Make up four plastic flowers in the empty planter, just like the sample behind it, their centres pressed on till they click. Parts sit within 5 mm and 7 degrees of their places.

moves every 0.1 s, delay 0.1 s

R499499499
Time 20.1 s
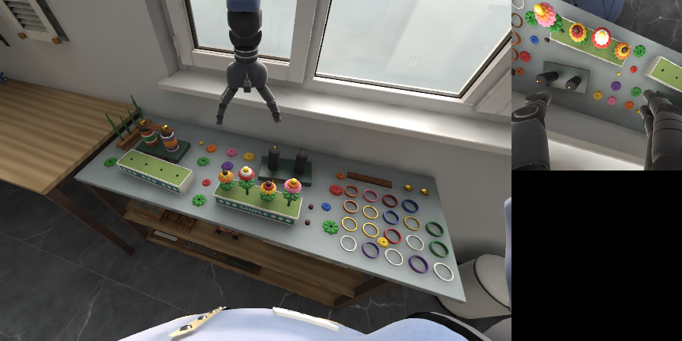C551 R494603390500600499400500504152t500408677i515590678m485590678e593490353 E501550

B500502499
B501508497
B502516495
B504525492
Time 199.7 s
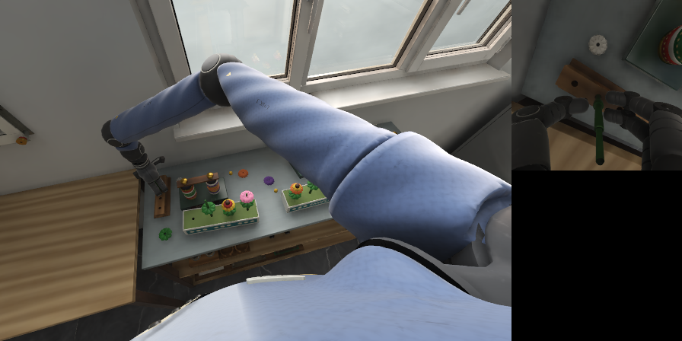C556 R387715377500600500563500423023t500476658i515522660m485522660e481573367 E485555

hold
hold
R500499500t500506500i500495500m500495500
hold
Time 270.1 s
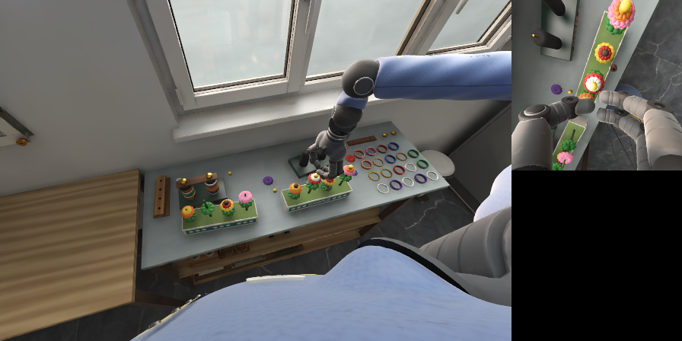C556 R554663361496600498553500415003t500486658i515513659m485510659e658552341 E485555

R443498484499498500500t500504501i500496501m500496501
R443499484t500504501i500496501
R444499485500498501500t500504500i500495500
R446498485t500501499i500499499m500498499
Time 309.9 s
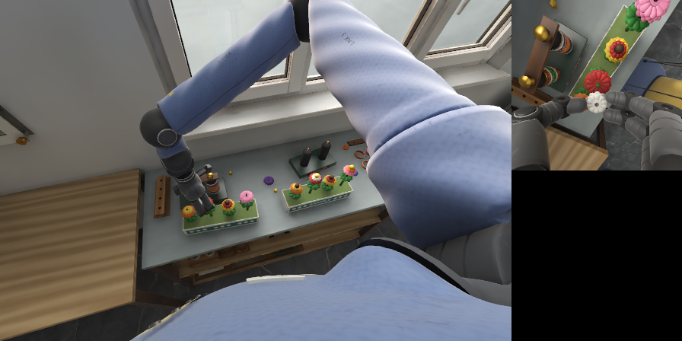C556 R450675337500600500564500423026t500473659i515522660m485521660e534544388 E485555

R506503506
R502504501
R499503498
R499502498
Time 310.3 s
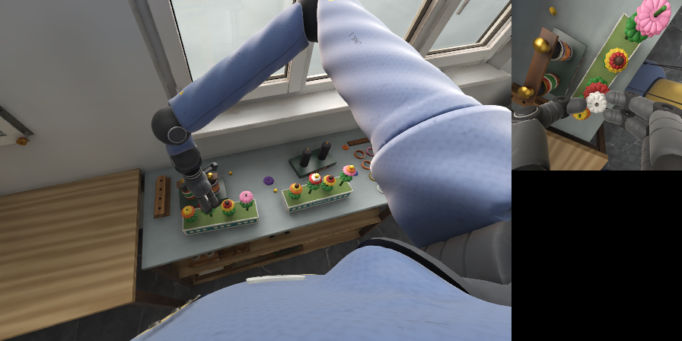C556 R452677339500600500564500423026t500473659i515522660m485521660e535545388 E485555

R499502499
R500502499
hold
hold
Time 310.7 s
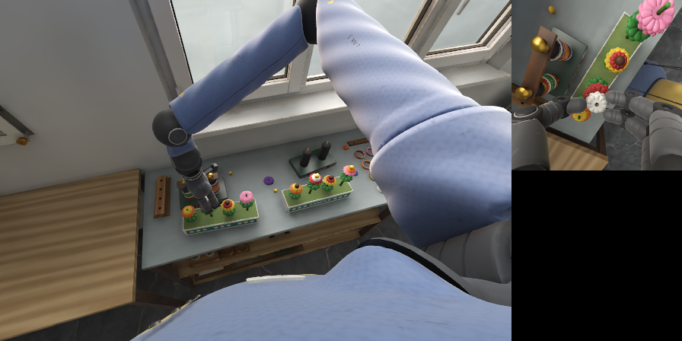C556 R452678339500600500564500423026t500473659i515522660m485521660e536546388 E485555

hold
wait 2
R499505499
R499509499
R499507499
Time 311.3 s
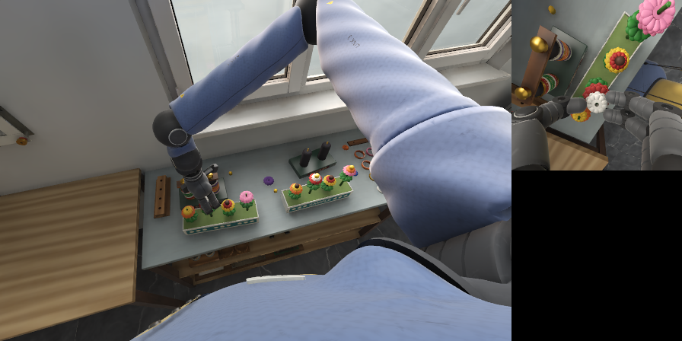C556 R452680339500600500564500423026t500473659i515522660m485521660e535548388 E485555

R499502499
hold
hold
Ri500498499
Rt500501500i500499500m500499500
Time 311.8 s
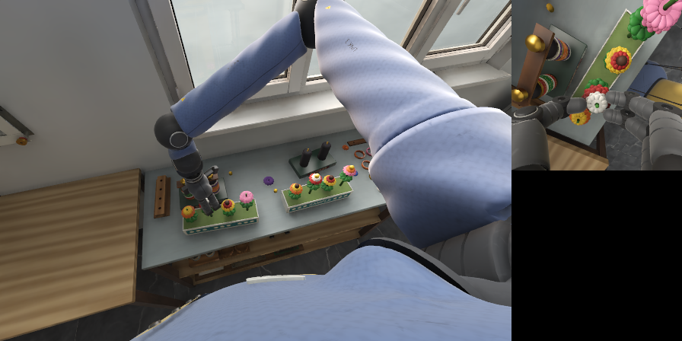C556 R452681339500600500564500423026t500473659i515522660m485521660e535548388 E485555

Rt500499500i500501500m500501500
Rt500498500i500502500m500502500
Rt500496500i500504500m500504500
Rt500495500i500505500m500505500
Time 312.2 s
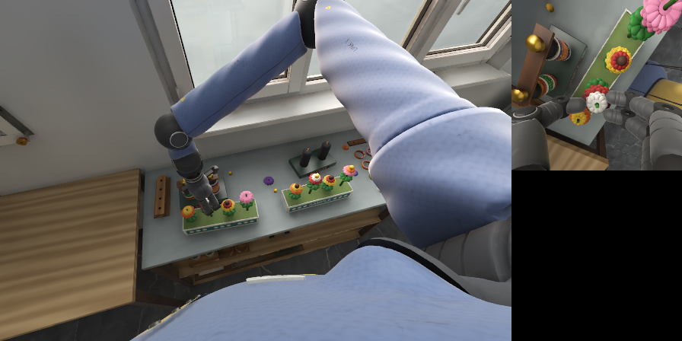C556 R452681339500600500564500423029t500472659i515524660m485522660e535548388 E485555

Rt500497500i500505500m500506500
Rt500499500
Rm500503500
Rt500501500
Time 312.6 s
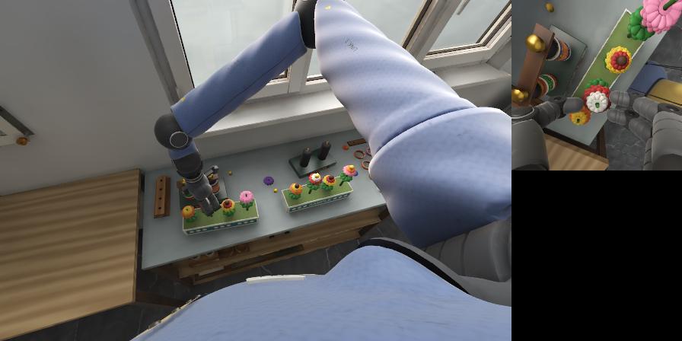C556 R452681339500600500564500423038t500468659i515529661m485529660e535548388 E485555

hold
hold
R500492498
R500484500
R501478506
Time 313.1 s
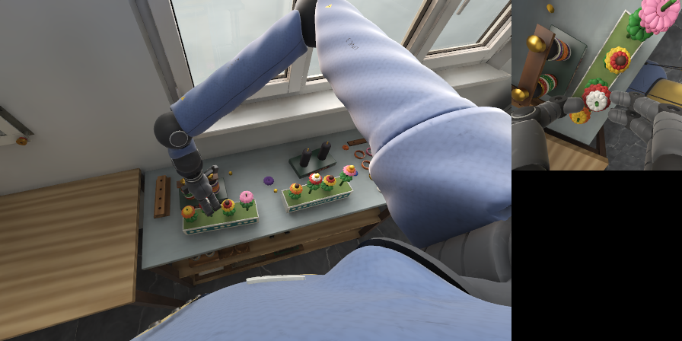C556 R452679339500600500564500423038t500469659i515529661m485529660e535548388 E485555

R503477515
R506479529500498500500e522479501
R508484542500496500500
R509488550500493500500
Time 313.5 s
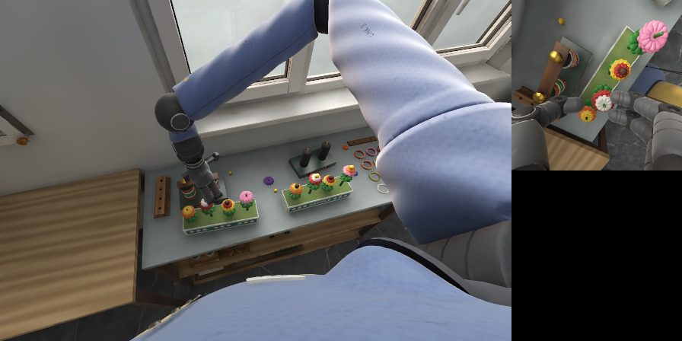C556 R454671351500600500566500425038t500469659i515529661m485529660e544538389 E485555

R511494552500492500500
R510497552501492500500
R510500552501492500500e519495499
R509508550501492500500e516499500
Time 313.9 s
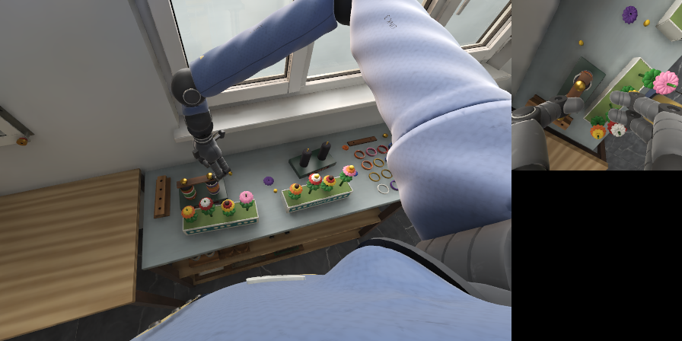C556 R459669370500600500573500432038t500469659i515529661m485529660e553536389 E485555

R509517547501492500500
R508528542501493500500
R507538534501495500500
R506545526501497500500
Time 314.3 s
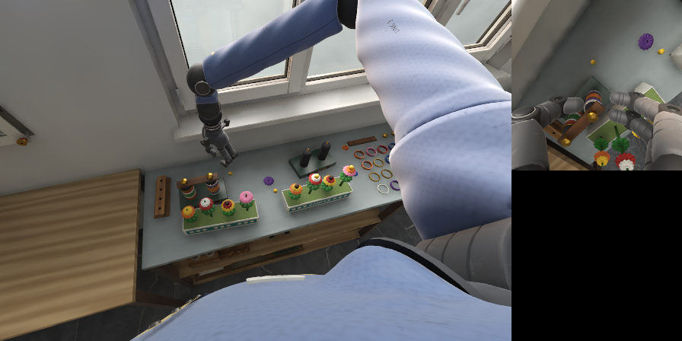C556 R463681391500600499581499441038t500469659i515529661m485529660e557541389 E485555

R503548520
R502551513
R501553508e490534499
R501552504
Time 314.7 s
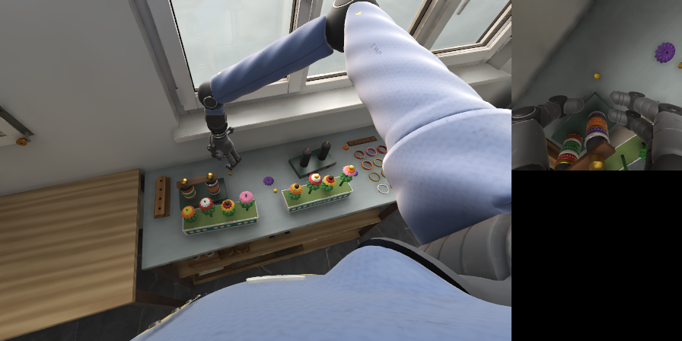C556 R465702398500600499581499442038t500469659i515529661m485529660e554555389 E485555

R500547502
R499538499
R499525498
R499511498
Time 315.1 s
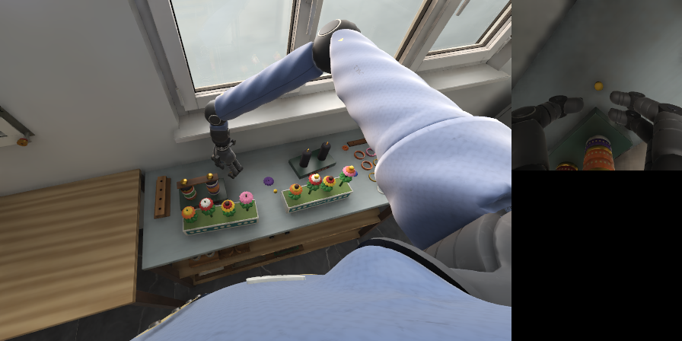C556 R465719399500600500581500442038t500469659i515529661m485529660e551566388 E485555

R500503498
hold
hold
R499499499
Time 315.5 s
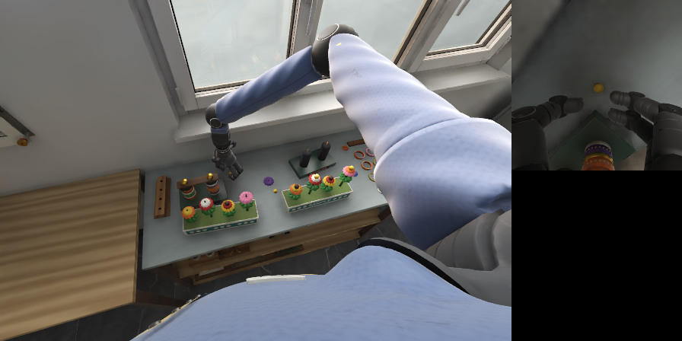C556 R465720399500600500581500442038t500469659i515529661m485529660e551567388 E485555

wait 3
R503507504t500506500i500494500m500495500
R507515508
R507518508m500495500
R504514505t500503500i500497500m500496500
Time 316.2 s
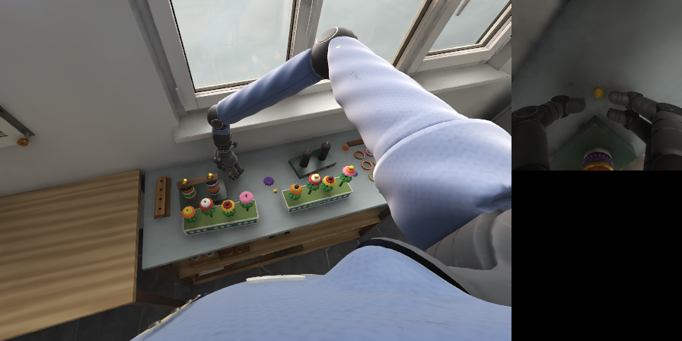C556 R467725402500600500581500442028t500474659i515524661m485525660e551571387 E485555

R502511501
R500509499t500501498i500496498m500497499
Rt500501500i500499500m500499500
Rt500502499i500497499m500497499
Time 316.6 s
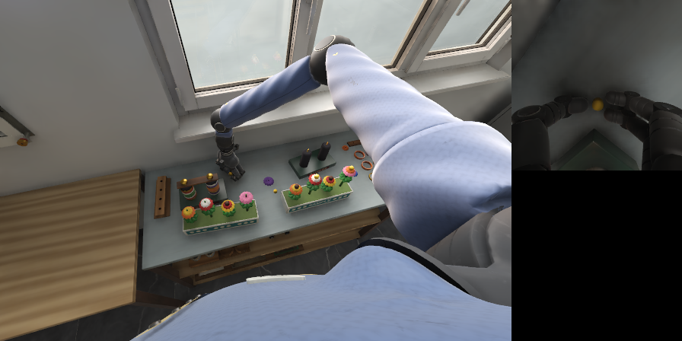C556 R468729402500600500581500442023t500476658i515521659m485522659e550573387 E485555

Rt500504498i500496499m500496499
Ri500497499
Rt500502500i500499500m500499500
Rt500497502i500504502m500504502
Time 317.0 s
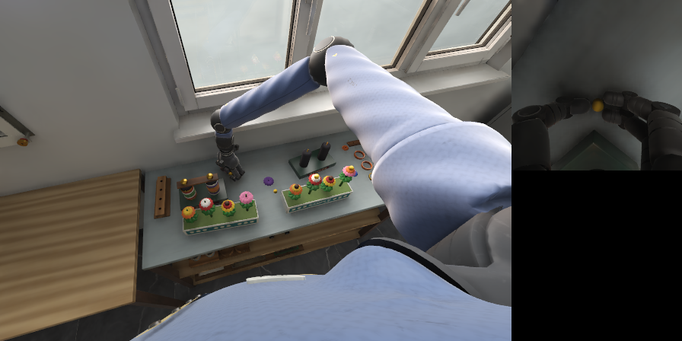C556 R468730403500600500581500442016t500480656i515518658m485518658e550573387 E485555

Ri500505502m500505502
Ri500506502m500505502
R500500499i500505502m500504502
R500501499i500504502
R500503499m500503502
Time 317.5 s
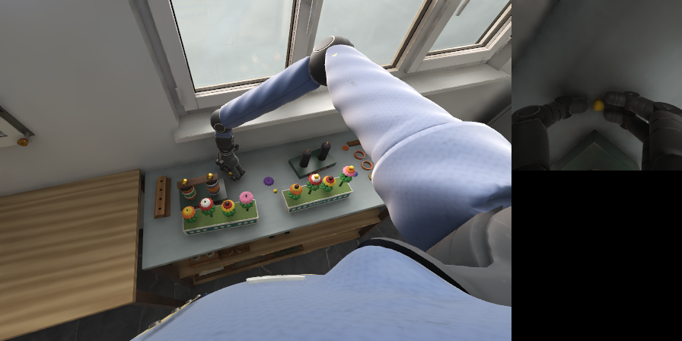C556 R468729403500600500581500442023t500477658i515522660m485522660e550573387 E485555

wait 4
Rt500499501
hold
Ri500503502
Ri500503503
Rt500504501i500498502m500498502
R501501498i500496501m500496501
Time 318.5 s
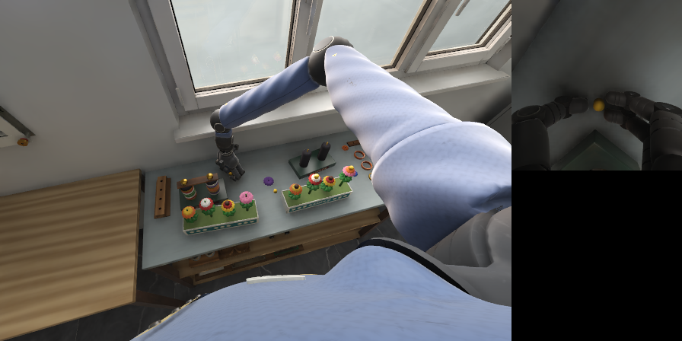C556 R468729403500600500581500442023t500477658i515522660m485522660e550573387 E485555

R501500498t500504500i500495500m500495500
Rt500504500i500495500m500495500
Ri500495500m500495500
Rt500503500i500495500m500495500
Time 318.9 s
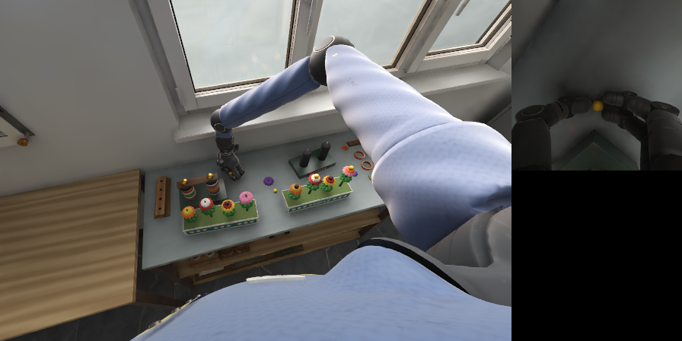C556 R468729403500600500581500442013t500482659i515517660m485517660e550573387 E485555

Rt500503500i500495500m500495500
Rt500499500i500495500m500499500
Ri500495500m500501500
Rt500500499i500501500m500499500
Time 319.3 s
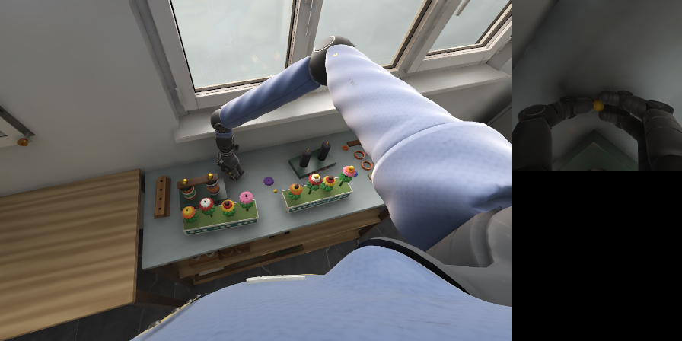C556 R468729403500600500581500442008t500483659i515512660m485514660e550573387 E485555

Rt500503499i500501500m500498500
Ri500501500
hold
R499499499i500499499
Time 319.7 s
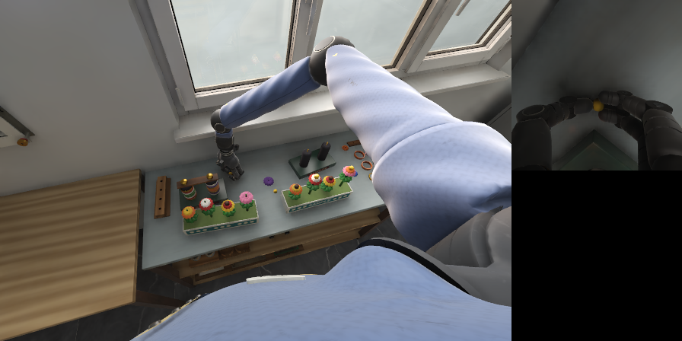C556 R468729403500600500581500442007t500483658i515512660m485514660e550573387 E485555

R499493499m500498499
R499484499
R500473499i500499500
R500464498
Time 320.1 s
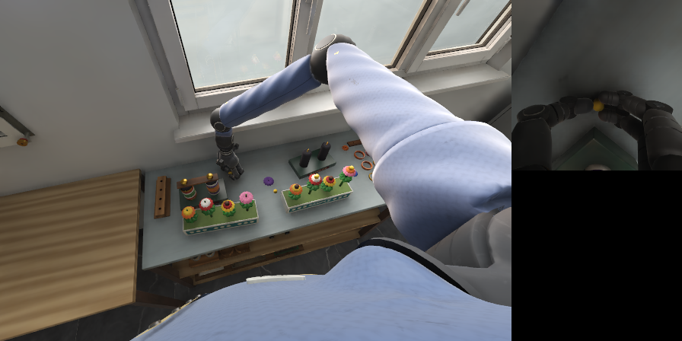C556 R468725402500600500581500442007t500483658i515512659m485514660e552569387 E485555

R499456497
R498449495
R497445492
R496445488
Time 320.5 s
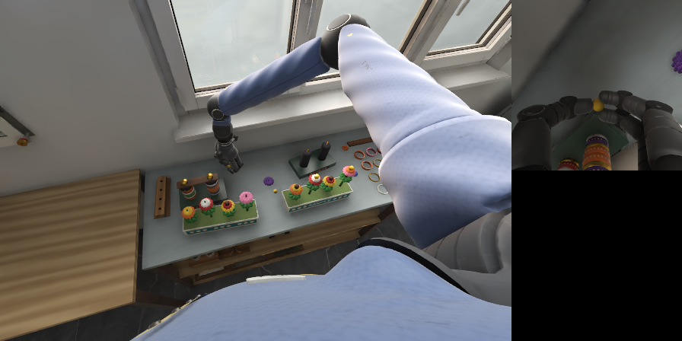C556 R467707401500600501581501442007t500483658i515512660m485514660e557557389 E485555

R495447484e505466501
R493449480
R492453473499501499500
R489455467499503499500
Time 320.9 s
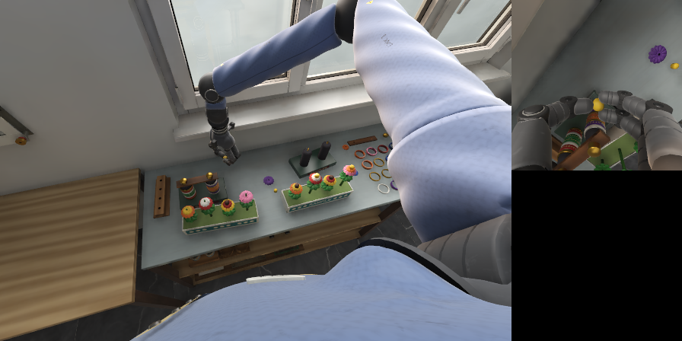C556 R465683395499600501581501442007t500483658i515512660m485514660e559541389 E485555

R488465460499506499500
R486473455499507499500
R484482451499507500500e482495499
R483491449500507500500e479499500
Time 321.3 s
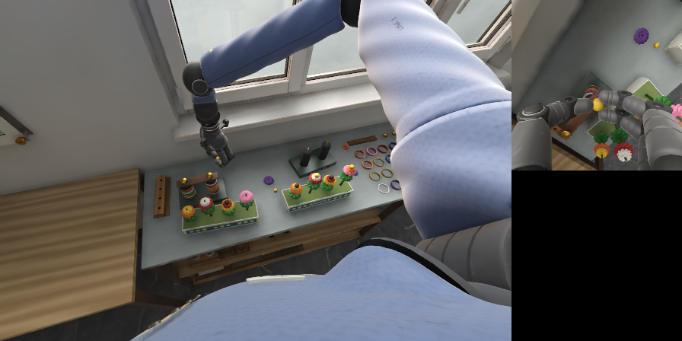C556 R460670378500600500576500435007t500484658i515512660m485514660e555536389 E485555

R482497446500507500500e474505500
R483499446499507500500
R484502447499508499500
R484502448499509499500
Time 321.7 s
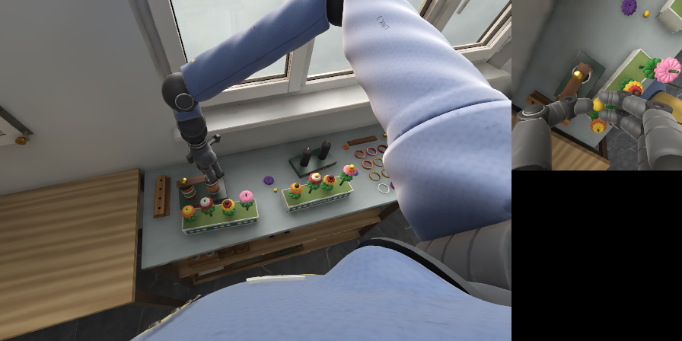C556 R454668359500600501570501428007t500484658i515512660m485514660e547537389 E485555

R484504449499506500500
R486507455e469512496
R490509468
R494510479
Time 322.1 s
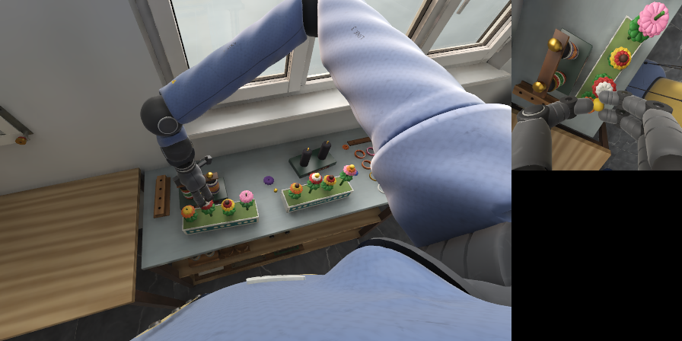C556 R447671338500600500563500423007t500484658i515512660m485514660e530543387 E485555

R498507490
hold
hold
hold
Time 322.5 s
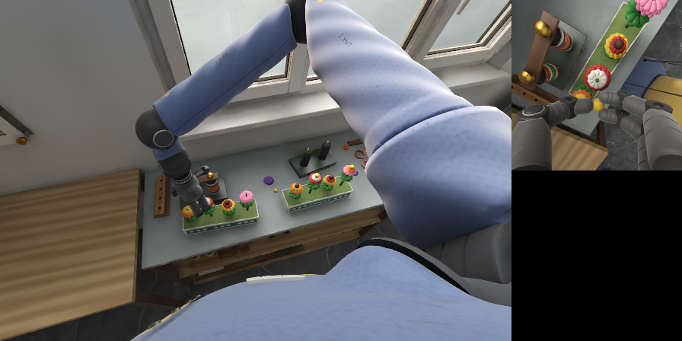C556 R446674334500600500564500423007t500484658i515512660m485514660e529545387 E485555

hold
hold
hold
R505502506
R512504512
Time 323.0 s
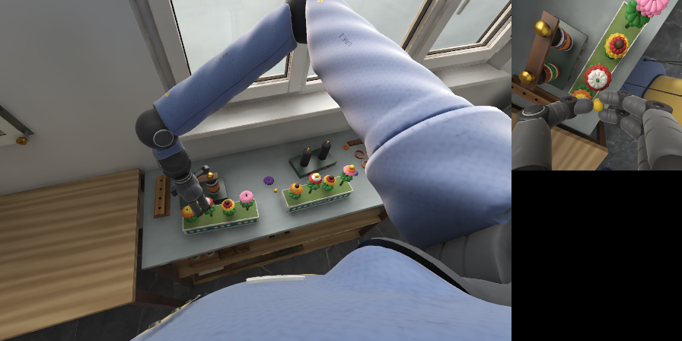C556 R447674335500600500564500423007t500484658i515512660m485514660e530545388 E485555

R515504514
R512503511
R506503506
R501503501
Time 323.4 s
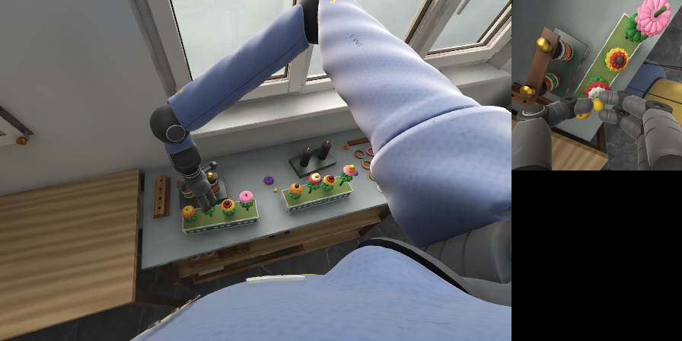C556 R452676340500600500564500423007t500484658i515512660m485514660e537546388 E485555

R498503499
R499503499
R500503499
R500503498
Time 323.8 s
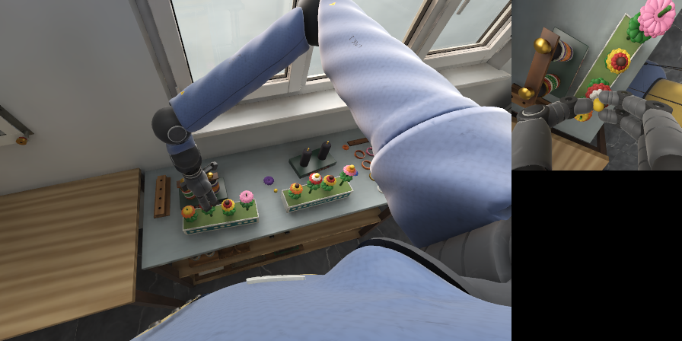C556 R452678340500600500564500423006t500484658i515512659m485513659e537547388 E485555

hold
Ri500499500
hold
hold
